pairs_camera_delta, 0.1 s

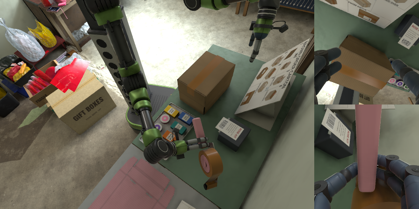R 202 165 835, 97 -14 21, 16 -30 -94, 15, tips 0 -17 144, 12 17 146, -12 15 146. L 406 -228 818, 11 54 84, -32 82 -48, 77, tips 0 48 146, 12 -46 147, -12 -46 147. Base. Camera 1007, -16 -53 -84

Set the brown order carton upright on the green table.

R: position x=+0 y=+7 z=+6 rotation rx=-0.6 ry=-0.4 rz=+0.1 grip=-15 thumb thumb_x=+0 thumb_y=+31 thumb_z=-17 index index_x=+0 index_y=-27 index_z=-13 middle middle_x=+0 middle_y=-21 middle_z=-10 | L: position x=-1 y=+2 z=-1 rotation rx=+0.0 ry=+0.0 rz=+0.0 grip=-1 thumb thumb_x=+0 thumb_y=+1 thumb_z=+0 index index_x=+0 index_y=+0 index_z=+0 middle middle_x=+0 middle_y=-1 middle_z=+0 | base forward=+0 left=+0 turn_left=+0.0
